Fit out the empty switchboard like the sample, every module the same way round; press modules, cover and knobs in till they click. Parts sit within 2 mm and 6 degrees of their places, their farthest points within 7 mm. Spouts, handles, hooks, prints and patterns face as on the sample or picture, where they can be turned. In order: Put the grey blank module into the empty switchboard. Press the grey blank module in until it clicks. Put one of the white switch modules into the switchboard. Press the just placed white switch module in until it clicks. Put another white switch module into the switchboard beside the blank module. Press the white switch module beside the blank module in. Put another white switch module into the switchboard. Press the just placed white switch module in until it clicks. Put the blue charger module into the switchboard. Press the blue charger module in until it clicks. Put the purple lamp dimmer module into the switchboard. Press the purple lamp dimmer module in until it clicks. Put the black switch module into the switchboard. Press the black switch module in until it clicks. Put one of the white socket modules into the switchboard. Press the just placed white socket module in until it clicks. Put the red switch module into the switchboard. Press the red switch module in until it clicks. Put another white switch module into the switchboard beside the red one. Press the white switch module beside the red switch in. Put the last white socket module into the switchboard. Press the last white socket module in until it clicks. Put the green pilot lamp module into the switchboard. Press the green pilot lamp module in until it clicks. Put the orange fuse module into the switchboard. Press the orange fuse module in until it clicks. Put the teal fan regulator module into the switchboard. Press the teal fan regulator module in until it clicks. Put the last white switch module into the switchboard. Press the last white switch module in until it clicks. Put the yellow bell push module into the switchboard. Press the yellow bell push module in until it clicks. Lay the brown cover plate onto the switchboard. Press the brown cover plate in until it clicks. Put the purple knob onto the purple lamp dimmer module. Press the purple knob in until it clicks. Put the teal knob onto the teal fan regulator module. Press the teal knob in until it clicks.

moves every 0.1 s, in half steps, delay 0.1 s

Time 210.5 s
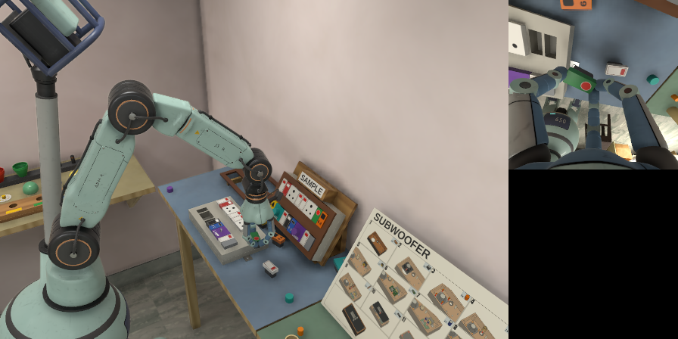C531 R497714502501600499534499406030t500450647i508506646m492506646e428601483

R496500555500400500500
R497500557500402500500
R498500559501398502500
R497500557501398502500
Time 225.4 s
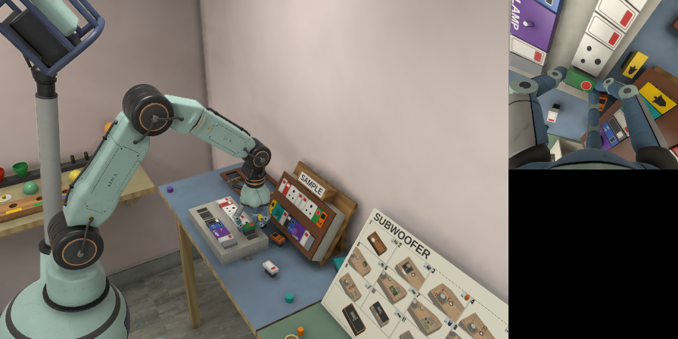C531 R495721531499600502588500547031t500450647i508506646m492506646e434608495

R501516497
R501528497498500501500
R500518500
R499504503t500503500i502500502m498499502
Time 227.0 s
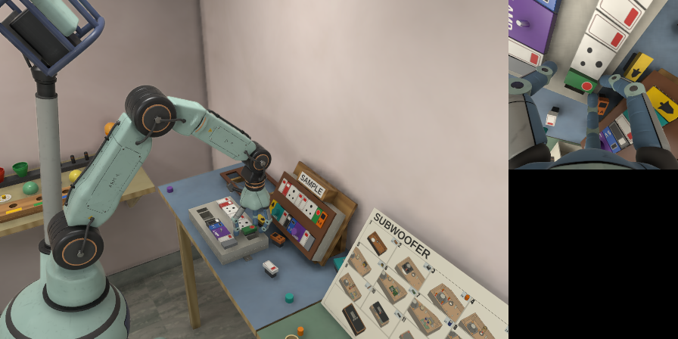C531 R495723530498600501588501547053t500436646i516510648m482510648e435609495

Rm502499499
Rt500501500
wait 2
R500478500500516500500
R500460500499534498500
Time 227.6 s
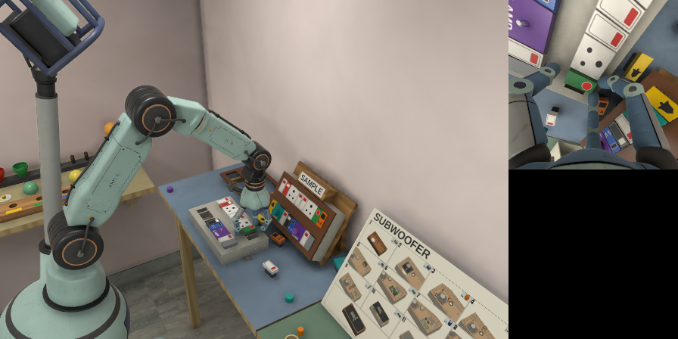C531 R495723530498600501589501546048t500439647i515509647m485509647e435609495

R490464497499566498500
R477482496500592500500
R471492497500606500500
R471502497498604501500
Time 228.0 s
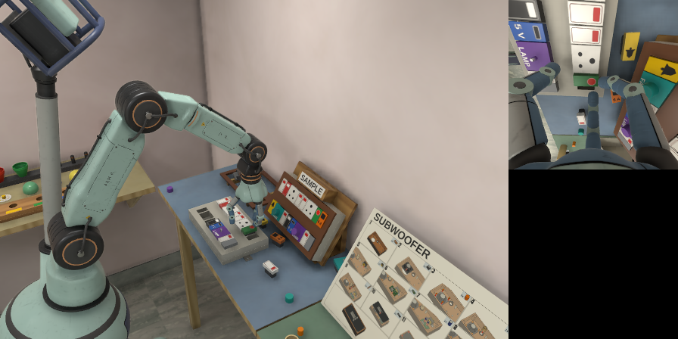C531 R492717530500600501600500493048t500438647i515509647m485509647e430605493

R481512497498584501500
R490520497500558500500
R496530500500530500500
R498536501
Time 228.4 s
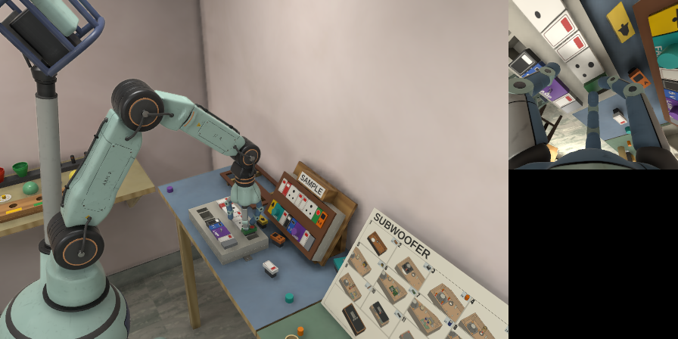C531 R489720529500600501582500442048t500438647i515509647m485509647e429604493

R500538500m500501500
R500542500i503502501m498503502
R497538499i506504503m497505504
R498532501i508507505m497508505
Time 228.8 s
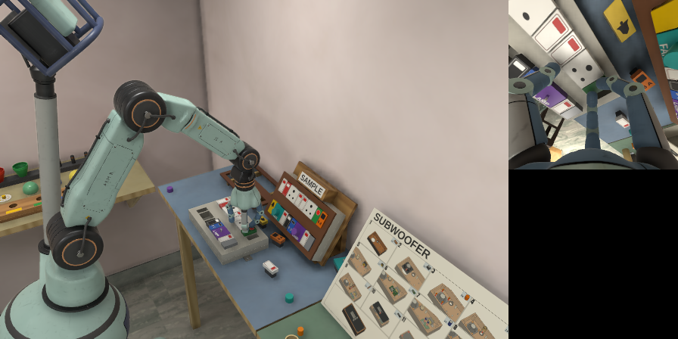C531 R489722529502600501580499441045t500438647i513506644m486506644e430605494

R498506501i505507505m499508505
R498482501i503507505m499509505
R500480500
R500488500i498497499m498497499
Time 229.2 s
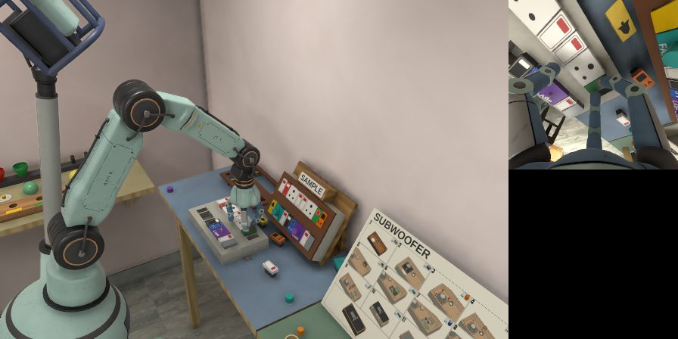C531 R489720529500600500581500441052t500438647i517513648m486513648e429604493

hold
hold
Rt500515500i512506499m489505500
Rt500529501i512506500m488506500
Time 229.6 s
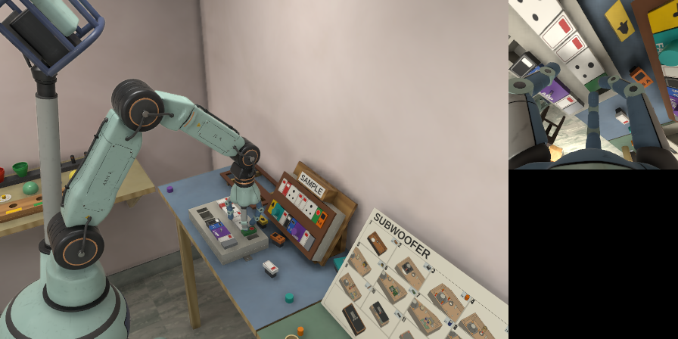C531 R488719529500600500581500441049t500439647i515509647m484509647e429604493

Rt500526502i513507500m487507500
Rt500523500i513507500m490506500
Rt500518499i510506500m493504500
hold
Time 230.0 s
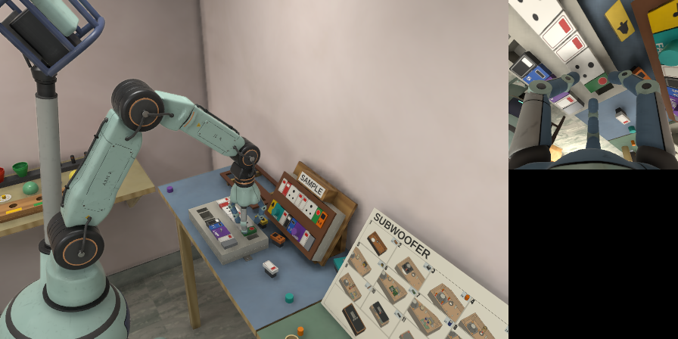C531 R488719529500600500581500441050t500471648i531518647m470517647e429604493

hold
hold
hold
R501490493499488496500
R500484485494472491500
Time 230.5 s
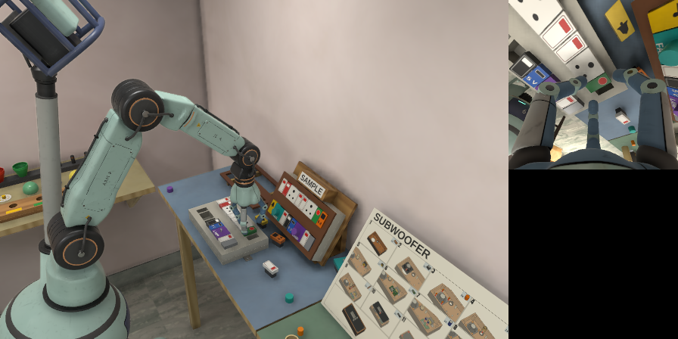C531 R488719529500600501581500441049t500481647i536521647m468519647e429604493

R498488473492450486500
R499494466490430480500
R511498463492418475500
R524500469495416472500
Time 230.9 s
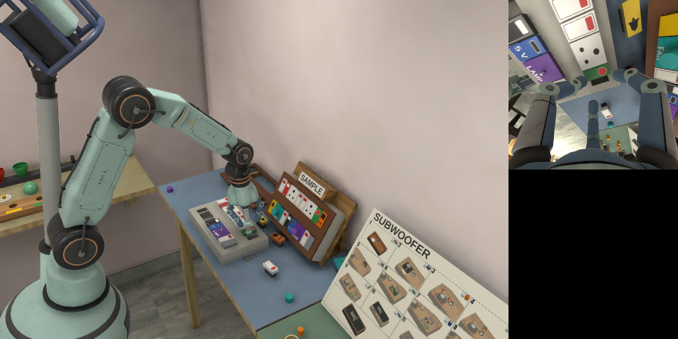C531 R489717524511599497596489473050t500481647i536521647m468519647e424600490

R541500477498420473500
R551500486501424476500
R551506493505436481500
R542514498505452485500
